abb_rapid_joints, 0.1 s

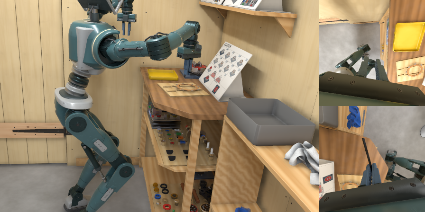R joints 131 73 -114 112 -74 100 -60, 382 -356 1027, 0 0 -100, -99 -13 0, 4. L joints 128 65 -87 122 -55 112 -60, 300 261 1118, 0 0 -100, 82 -57 0, 20. Torso joints 339. Base. Camera -408 -1588 1388, 44 83 -35, 89 -44 7
T_ROB_R: MoveAbsJ [130.6,73.1,-114.1,111.9,-74.1,100.0,-59.9], vmax, fine, tool0;
T_ROB_R: g_MoveTo 4.0;
T_ROB_L: MoveAbsJ [127.6,65.0,-87.0,122.4,-54.9,111.5,-60.1], vmax, fine, tool0;
T_ROB_L: g_MoveTo 20.4;
Set_torso [339.4];
Set_base [0.0,0.0,0.0];

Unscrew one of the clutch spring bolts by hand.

T_ROB_R: g_MoveTo 0.5;
Set_base [7.5,2.3,-5.5];
